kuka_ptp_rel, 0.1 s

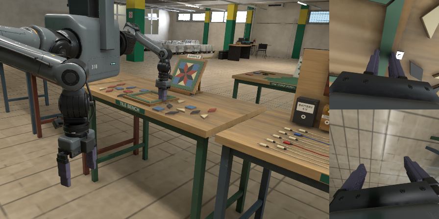R joints -24 101 8 122 -71 0 125, 331 -450 55, 0 0 -100, 0 100 0, 94. L joints 69 124 -96 130 -64 -6 -16, 140 537 29, 0 0 -100, 94 -34 0, 26. Torso joints 403. Base. Camera 808 -945 460, -38 87 -30, 91 41 5

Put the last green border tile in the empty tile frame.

R: PTP_REL {A1 0.17, A2 -0.13, A3 -0.12, A4 0.06, A5 -0.13, A6 -0.07, A7 -0.02}
L: PTP_REL {A1 -0.01, A2 0.07, A3 -0.04, A4 0.02, A5 0.02, A6 -0.01, A7 -0.06}
L: GRIP(50.6)
